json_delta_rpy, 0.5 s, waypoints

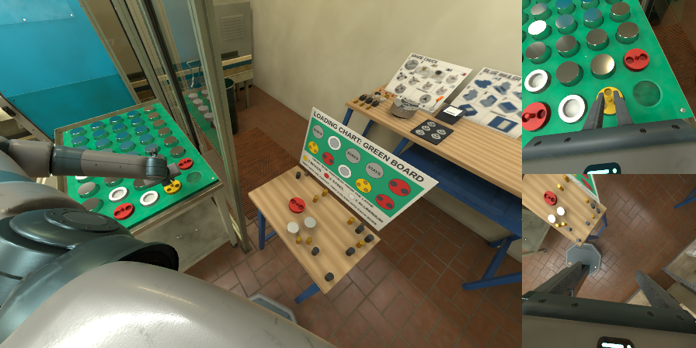R 333 -359 485, 0 0 -100, 0 -100 0, 128. L 417 649 89, 30 47 -83, 85 -53 0, 22. Base. Head 25 50. Camera 123 34 763, 58 27 -77, 42 -91 0

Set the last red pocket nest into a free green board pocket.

{"right": {"position": {"x": -0.2, "y": -0.2, "z": -0.1}, "rotation": {"roll": 0.1, "pitch": 0.0, "yaw": 0.0}}, "left": {"position": {"x": 6.7, "y": -103.1, "z": 27.0}, "rotation": {"roll": -2.3, "pitch": 1.4, "yaw": -7.6}}, "base": {"forward": -0.2, "left": -0.1, "turn_left": 0.0}}
